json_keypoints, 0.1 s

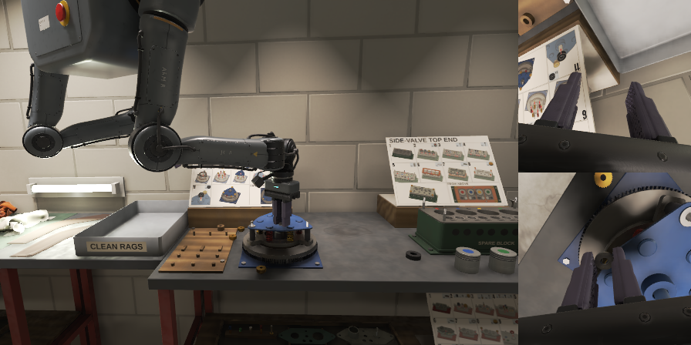R 307 -338 129, 0 0 -100, 16 99 0, 21. L 365 198 259, 32 -5 -95, 14 99 0, 52. Base. Camera -397 -722 419, 82 54 -18, 55 -84 -2
{"right": {"points": [306.8, -338.2, 249.3, 303.3, -357.9, 129.3, 309.9, -317.7, 129.4]}, "left": {"points": [326.6, 204.0, 372.7, 370.4, 234.0, 259.1, 360.1, 162.3, 259.4]}, "base": [0.0, 0.0, 0.000]}

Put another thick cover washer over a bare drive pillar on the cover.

{"right": {"points": [347.2, -361.3, 269.2, 343.2, -370.7, 149.2, 350.9, -351.9, 149.2]}, "left": {"points": [326.9, 204.2, 372.8, 370.6, 234.1, 259.2, 360.3, 162.4, 259.4]}}
